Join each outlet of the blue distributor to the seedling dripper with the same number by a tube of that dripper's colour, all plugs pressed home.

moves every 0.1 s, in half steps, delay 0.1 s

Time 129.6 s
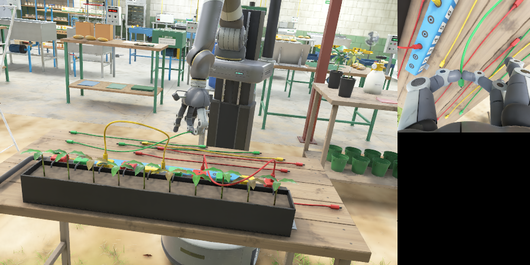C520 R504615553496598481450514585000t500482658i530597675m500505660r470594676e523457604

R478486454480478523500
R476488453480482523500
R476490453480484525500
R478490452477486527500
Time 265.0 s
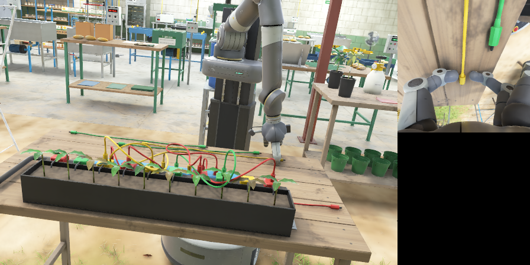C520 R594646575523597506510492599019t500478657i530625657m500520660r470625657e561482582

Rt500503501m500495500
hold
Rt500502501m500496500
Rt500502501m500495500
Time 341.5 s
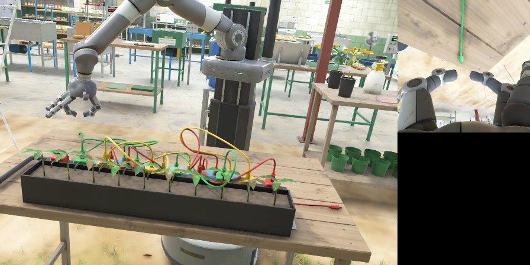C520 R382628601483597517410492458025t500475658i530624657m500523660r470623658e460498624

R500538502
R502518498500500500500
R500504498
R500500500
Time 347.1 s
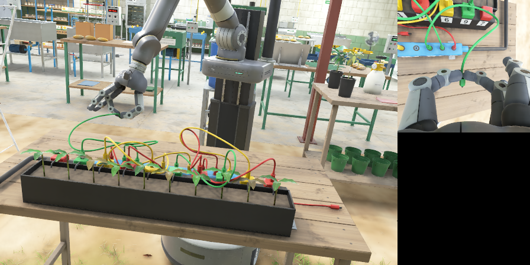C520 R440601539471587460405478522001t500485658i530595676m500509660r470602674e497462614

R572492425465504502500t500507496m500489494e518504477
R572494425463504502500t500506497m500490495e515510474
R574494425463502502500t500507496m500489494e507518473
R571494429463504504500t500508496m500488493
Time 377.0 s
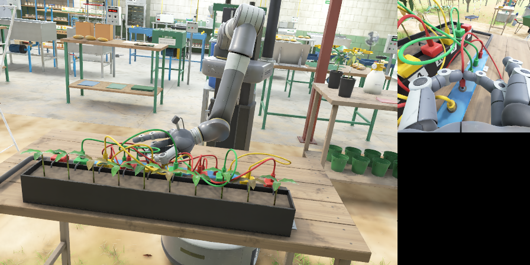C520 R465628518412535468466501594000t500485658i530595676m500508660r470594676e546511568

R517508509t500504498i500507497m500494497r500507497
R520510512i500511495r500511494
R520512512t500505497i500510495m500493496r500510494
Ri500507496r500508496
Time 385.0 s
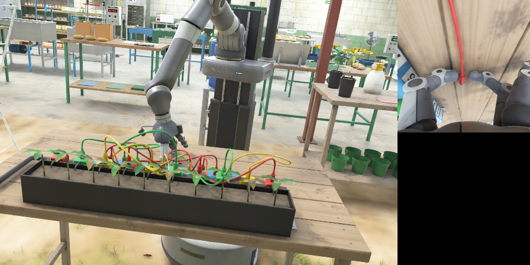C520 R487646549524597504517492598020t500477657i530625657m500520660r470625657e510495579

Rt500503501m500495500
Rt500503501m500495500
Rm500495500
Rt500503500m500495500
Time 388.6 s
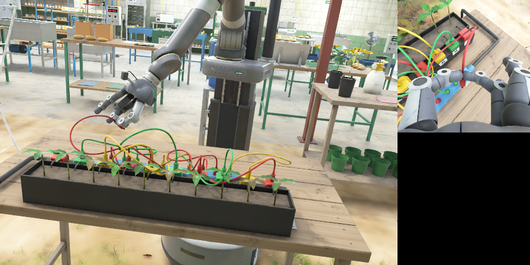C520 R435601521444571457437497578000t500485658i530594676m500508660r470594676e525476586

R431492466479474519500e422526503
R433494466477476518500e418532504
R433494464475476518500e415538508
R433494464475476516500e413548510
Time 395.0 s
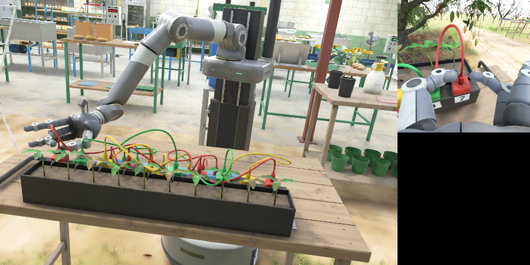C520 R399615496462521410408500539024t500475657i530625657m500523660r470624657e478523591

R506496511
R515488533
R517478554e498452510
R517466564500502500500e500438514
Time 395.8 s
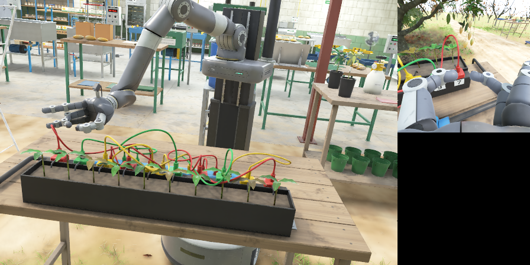C520 R406603521454521414412500547024t500476657i530625657m500523660r470625656e479500596

R561492583498528500500e521450508
R565498584498530500500e519462505
R571500581500532500500e518470503
R577502574500530500500e519480495
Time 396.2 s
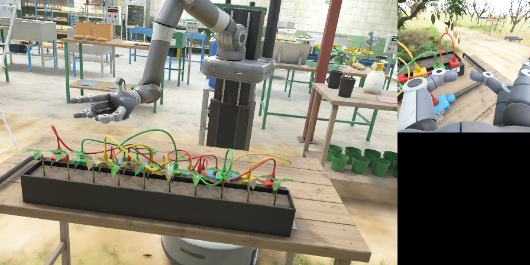C520 R420602539436522426425500566024t500476657i530625657m500523660r470625656e484490598

R585504561500528502500e520492487
R593508548500526502500e524502480
R601510536498524500500e529510471
R606510518498520500500
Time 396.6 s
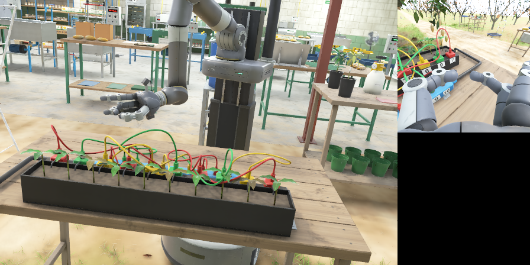C520 R439603551423522440439500579024t500476657i530625657m500523660r470625656e489489594

R608512506500514502500
R608514498500510502500
R607514492500508500500
R609516492
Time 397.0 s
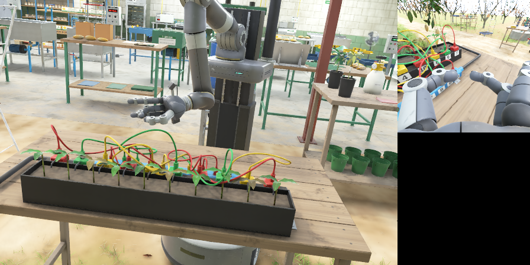C520 R463605551418522447445500584024t500476657i530625657m500523660r470625656e500493585

R609516492498500502500e565532454
R607514492498496502500e568530459
R605512492500492500500e571526465
R605512494500488500500e576524468
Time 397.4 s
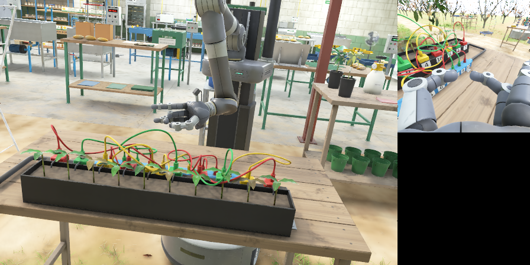C520 R486608550420521444443500582024t500476657i530625657m500523660r470625656e514499576

R605514494500486500500e580526471
R605514492500484500500e577524477
R603514489500482500500e578524481
R602514487500478500500e573524486
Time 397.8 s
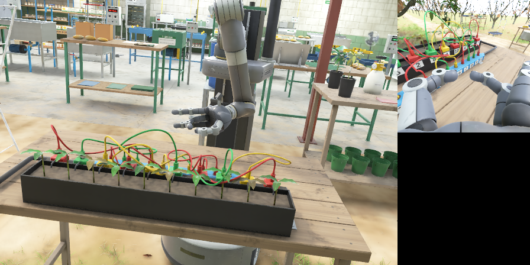C520 R509611548427522435434500575024t500476657i530625657m500523660r470625656e532504571

R599518480500476500500e563528488
R593524467498476500500e548532490
R585528454500478500500e532532491
R579532442500480500500e515536493
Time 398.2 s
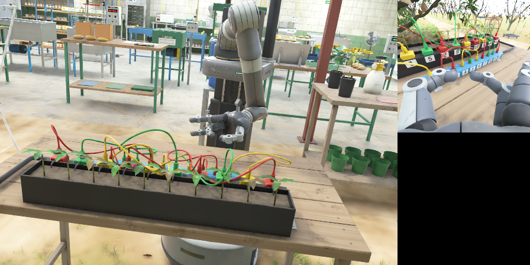C520 R530616541439521424422500562024t500476657i530625657m500523660r470625656e543511569

R566534436500484500500e505536493
R547534437e495534493
R529532438500494498500e481534495
R508530441
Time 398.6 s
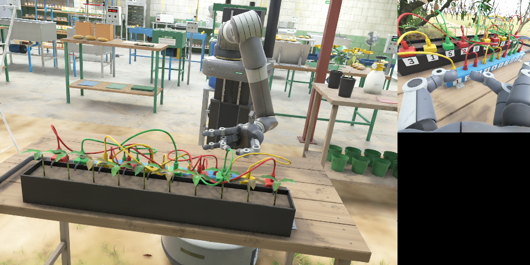C520 R542624527445521419418500557024t500476657i530625657m500523660r470625656e543519567

R495526448
R489518458
R485512469
R484508473
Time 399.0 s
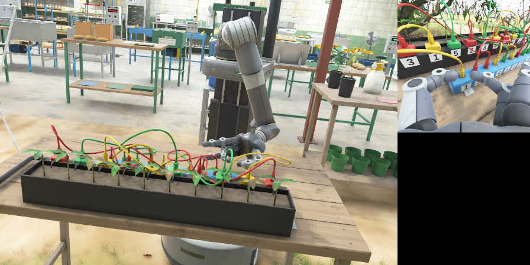C520 R540628517445521419417500556024t500476657i530625657m500523660r470625656e539523567

R484506475e478506500
R482506477
R485506483
R493502491
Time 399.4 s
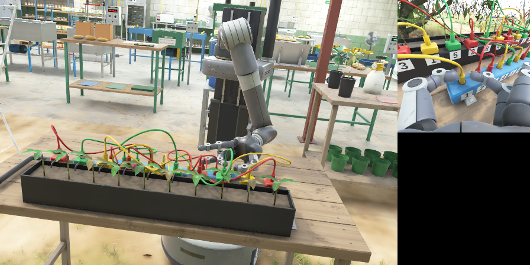C520 R537630512446521419417501556024t500476657i530625657m500523660r470625656e536524567

hold
R500500500
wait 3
Rt500505500m500495500
hold
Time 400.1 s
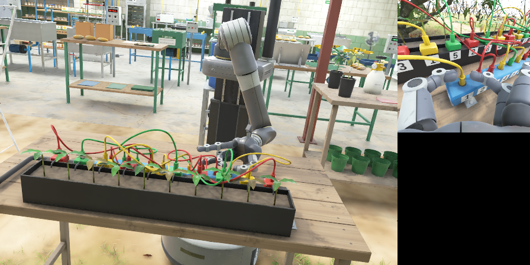C520 R537630512446521419417500556024t500476657i530625657m500523660r470625656e536524567

Rm500495500
Rt500503500m500495500
Rt500503500m500495500
Rt500503500m500495500
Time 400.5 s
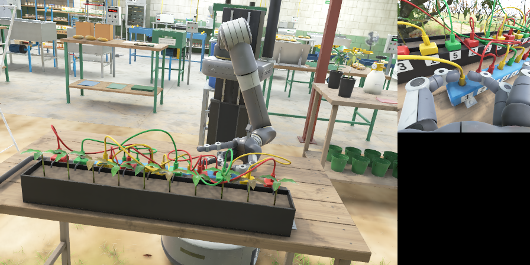C520 R537630512446521419417500556012t500480658i530625657m500516660r470625656e536524567

Rt500504500m500495500
Rt500499500m500495500
Rm500495500
Rm500495500
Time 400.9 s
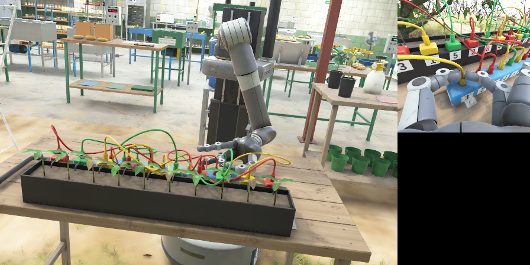C520 R537630512446521419417500556005t500482658i530625657m500510660r470625656e536524567

Rm500495500
Rt500503498i500499501m500496497r500499502
Rt500506497i500494505m500494495r500495504
Rt500506498i500491508m500494496r500493506
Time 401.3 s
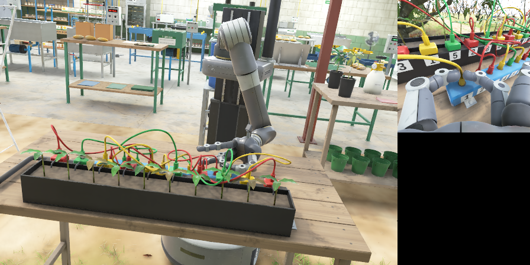C520 R537630512446521419417500556003t500481658i530624657m500508660r470625657e536524567

Rt500506498i500492507m500493496r500492506
Ri500492506m500494497r500492506
Ri500492506r500492506
Ri500494504r500492505
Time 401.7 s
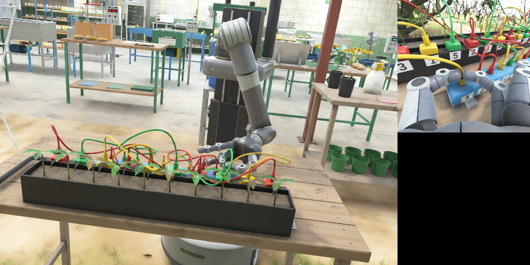C520 R537630512446521419417501556002t500483658i530612667m500508660r470615664e536524567

Rt500506498i500498501m500492496r500492505
R500506502t500507497m500490495r500492505
R499516504t500508496m500489494r500492505
R499526508t500509495m500487492r500492504
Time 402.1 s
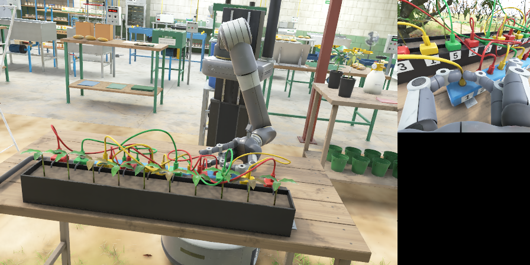C520 R537630511446521418417501555001t500483658i530604673m500508660r470605671e536525567

R500534510t500510495i500504497m500486492r500492504
R503538509r500493503
R503542509
R501544508
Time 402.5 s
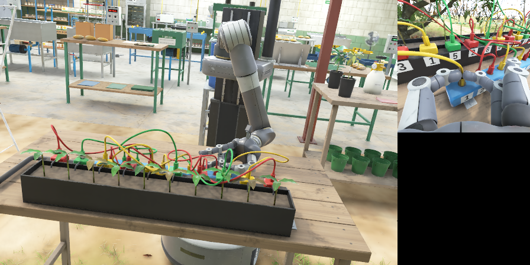C520 R536630512446519418417501555001t500484658i530602674m500508660r470596675e536526566

R499544506
R497536504
R497522504
R497512504
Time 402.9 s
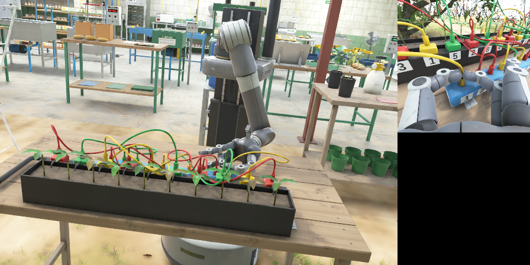C520 R536630511446520418417501555000t500484658i530602674m500507659r470595676e536525567

R498504502
R498502502
hold
hold
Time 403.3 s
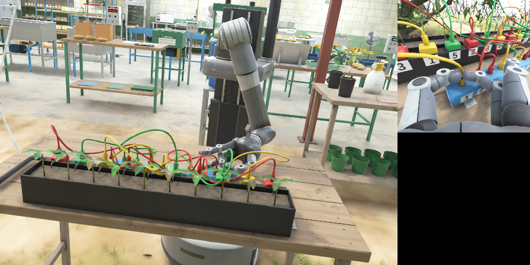C520 R536630512446521419417501555000t500484659i530602674m500507660r470595676e536524567

R498500500t500508495i500508495m500489493r500503499
Rt500502497m500500497r500514493
Rt500494500i500515489m500511500r500519490
R501498504t500492501i500519485m500515501r500522486
R512494522t500491501i500517486m500515501r500517487
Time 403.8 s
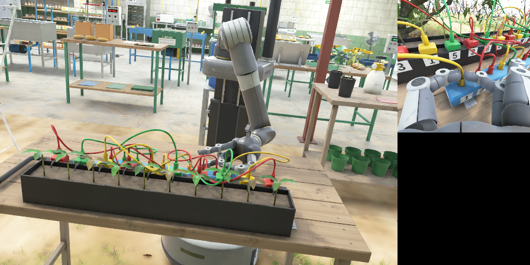C520 R536630512446521419417500556012t500480658i530612668m500515659r470614666e536524567

R526490539t500494500i500514489m500508501r500511491e512498500
R530478552t500498499
R527464555500500500500i500505496
R523442555502498500500i500502498
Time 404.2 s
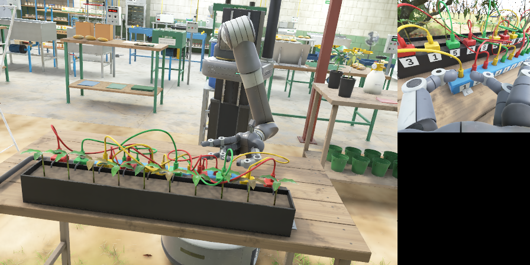C520 R542625522446522419417500555025t500475658i530625657m500523660r470624657e540520567

R518424550502494498500e502424513
R512408524505492497500e476408522
R507400495505494497500i500503497e464400530
R505402468504494499500i500503497e451400538
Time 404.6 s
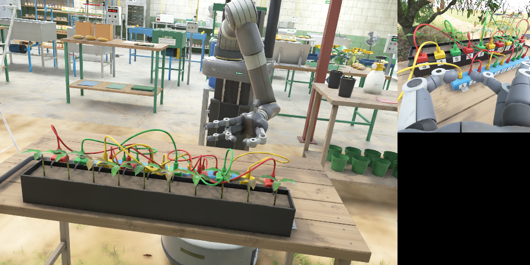C520 R545606528451526417414500551025t500475658i530622659m500523660r470625657e536500572

R509412449505490497500e446414542
R507440426505490497500e450442534
R506466408505490497500e458472521
R505490397505490497500e466496508
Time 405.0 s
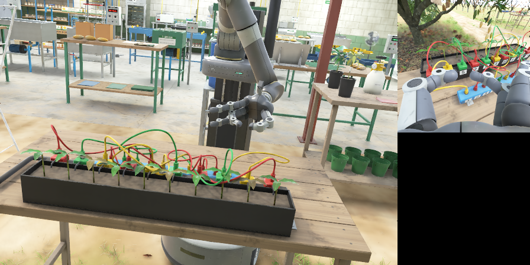C520 R547592513457530415411500545025t500475658i530622659m500523660r470625657e526487579

R506500395505490497500e476510500
R503510397505492497500e483522493
R502516403504492499500e490526490
R499528421504494499500e494536485
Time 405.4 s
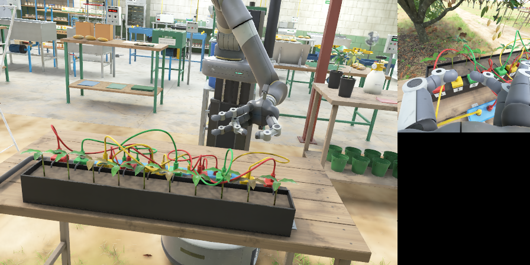C520 R548594490462533414408500540025t500475658i530622659m500523660r470625657e522491578

R498540443
R496548467
R495546481
R497530491
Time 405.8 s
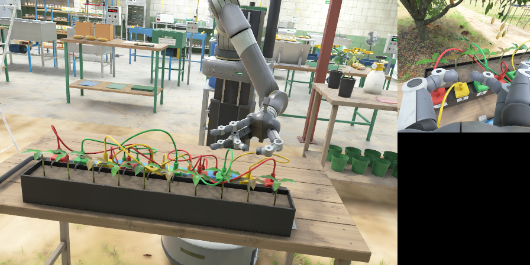C520 R547603481463534414408500539025t500475658i530622659m500523660r470625657e523500574

R498512498
hold
hold
R497518495
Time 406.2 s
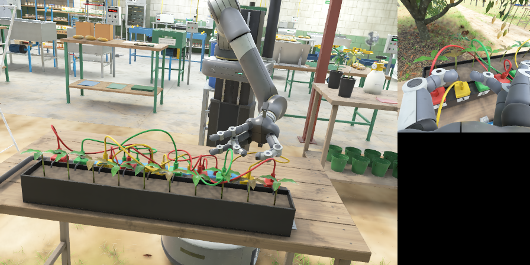C520 R547604481463535414408500539025t500475658i530622659m500523660r470625657e523501573

R495536491
R497538493
R498530498
R498526502
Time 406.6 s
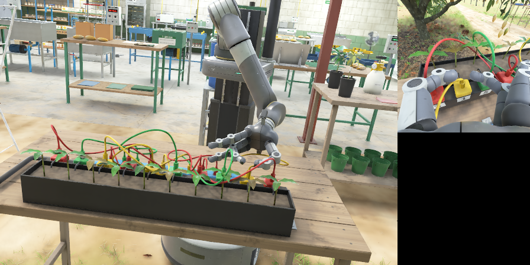C520 R547611480463534414408500539025t500475658i530622659m500523660r470625657e524507571

R497526504
R498520502
R500512502
Rt500500501
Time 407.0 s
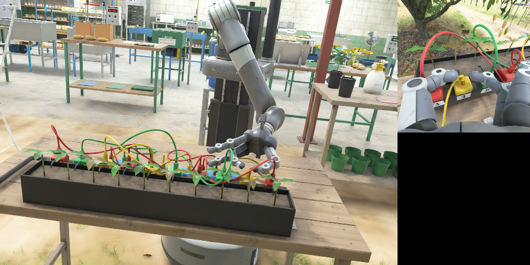C520 R547614480464534413408501539024t500475657i530622659m500523660r470625657e524509571

hold
hold
R498500498500498500500
R499496494500494500500t500500502
R499496492500492502500
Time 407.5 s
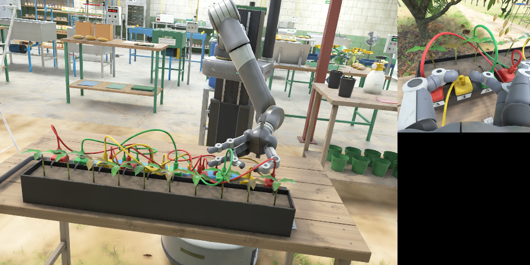C520 R547613479466534413407501537024t500476657i530622659m500523660r470625657e523509571

R499500494500494502500t500499502
R499502496502496500500
Rt500499501
R498500498500500500500
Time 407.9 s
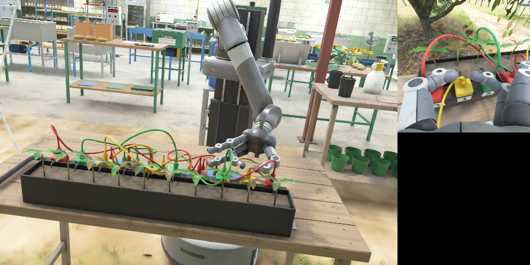C520 R547613478468535412406500534024t500476658i530622659m500523660r470625657e522508571

Rt500499500
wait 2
R497484504
R495468507
R487464514499504506500
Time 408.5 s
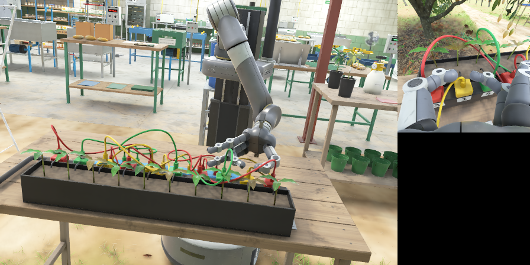C520 R547610479468534412406500534025t500475658i530622659m500523660r470625657e522504572

R480472521500504510500
R476484524502504513500
R469496527502506513500e493496503
R471502528500506510500
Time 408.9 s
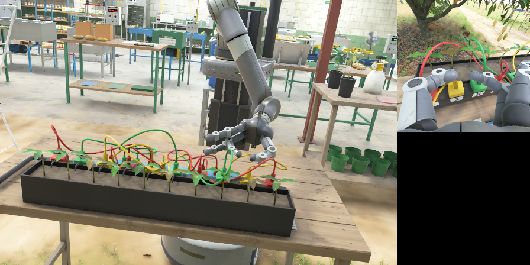C520 R542605483463533413407493536025t500475658i530622659m500523660r470625657e521500574

R474504522501504508500
R484502513
R493502507500502502500
hold
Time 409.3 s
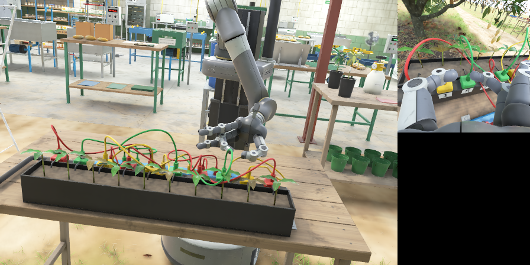C520 R537606488460531414408488538025t500475658i530622659m500523660r470625657e520501574

hold
hold
hold
hold
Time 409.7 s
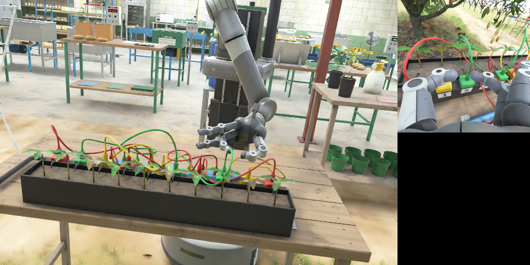C520 R537606488459531414409488539025t500475658i530622659m500523660r470625657e520501574

R491520505
R486542512
R490554509
R506552503
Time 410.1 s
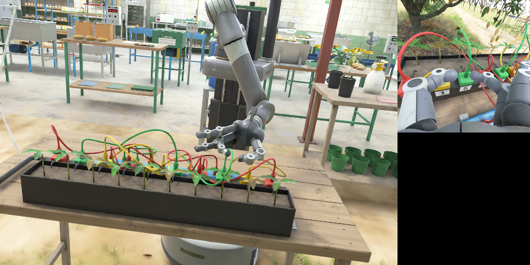C520 R535612489459531414409488539025t500475658i530622659m500523660r470625657e520506572

R529534497
R550514494
R552500491497500493500
R545496485491500490500
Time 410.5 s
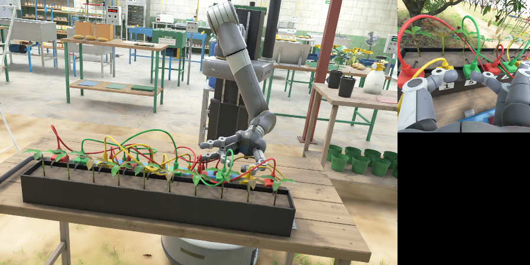C520 R542618488460531414408488538025t500475658i530622659m500523660r470625657e525512570

R526490478490500488500t500500499
R511486473492500488500
R500484474493500491500
R496488477495500495500
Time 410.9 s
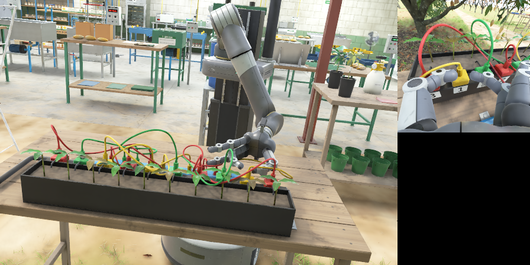C520 R547616483462529412408498539024t500475658i530622659m500523660r470625656e525513570

R496494485r500499501
hold
Rt500500501
hold
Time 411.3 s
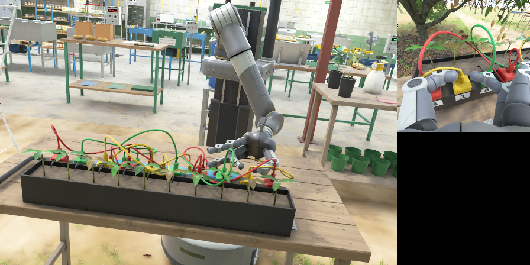C520 R546615481462528412408500539024t500476657i530622659m500523660r470625656e525513570

hold
Rt500499501r500498501
hold
Rt500504501i500503497m500495500r500500501
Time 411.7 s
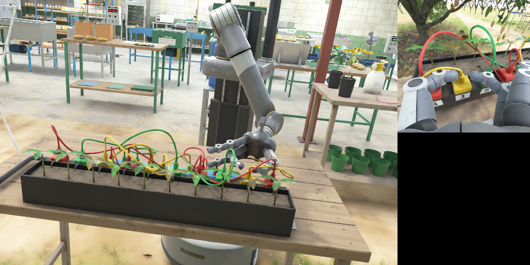C520 R546615481463528412408500539024t500476658i530622659m500523660r470624657e525513570

Rt500504500r500501499
Rt500504500m500495500
Rt500504500i500503497m500495500
Rm500495500
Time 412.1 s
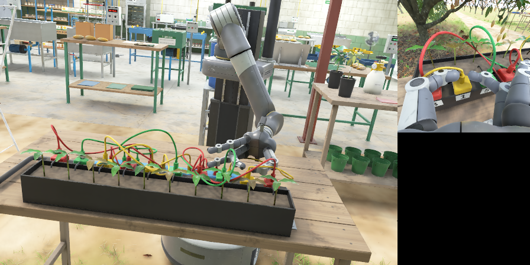C520 R546615481463528412408500539015t500479658i530621660m500518660r470624657e525513570

Rt500504500m500495500
Rt500504500m500495500
Rt500500499m500495500
Rt500499499m500495500
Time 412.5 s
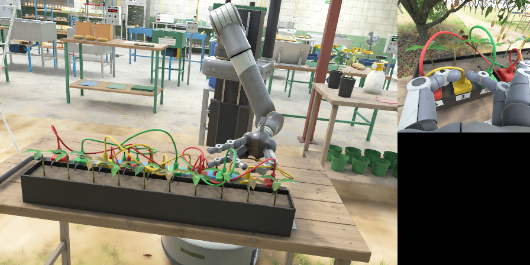C520 R547615481463528412408500539007t500482659i530621660m500512660r470625656e525513570

Rm500495500
Rm500495500
Rt500502499m500498499
Rt500506498i500502498m500494496r500498502
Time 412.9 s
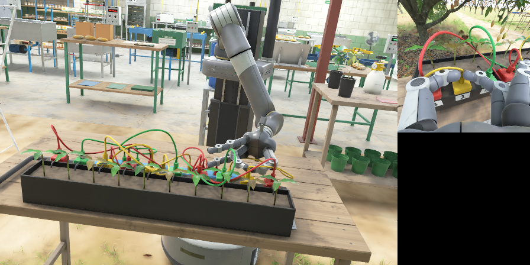C520 R546615481462528412408500539004t500480658i530621660m500508661r470625656e525513570

Rt500509496i500498502m500489493r500496504
Rt500511495i500494505m500486491r500493506
Ri500493506r500492506
Rt500509496i500492506m500488493r500492506
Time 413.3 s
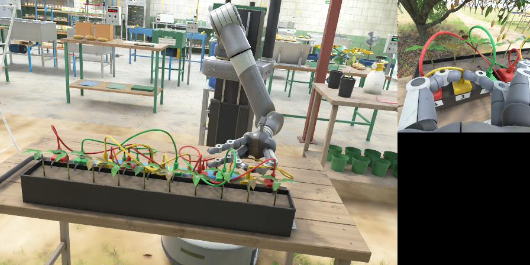C520 R546615481463528412408500539003t500482658i530617664m500508661r470620661e525513570

Rt500506497i500493505m500491495r500492506
Ri500495504m500492495r500492505
R498504500r500492505
R498514500r500492505
